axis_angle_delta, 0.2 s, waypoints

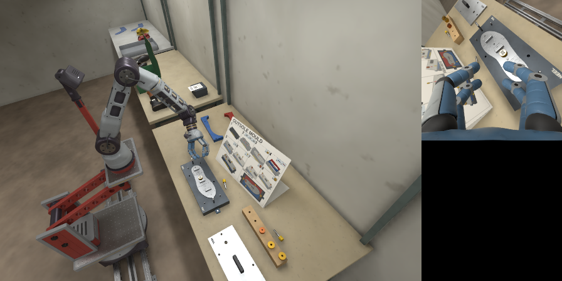R 729 -256 135, -7 -72 -69, -76 49 -43, 40, tips 18 -28 147, 18 28 147, -18 28 147, -18 -28 147. Base. Camera 529 -1063 1035, 23 68 -69, 90 -42 -11

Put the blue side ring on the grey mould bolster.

position: 2.9 5.0 -0.1; rotation: 0.12 -0.62 -0.78 24.4; gripper: 4.1; index: 0.0 -0.1 0.0; middle: 0.0 0.0 0.0; ring: 0.0 0.0 0.0
base: 0.0 0.0 0.0
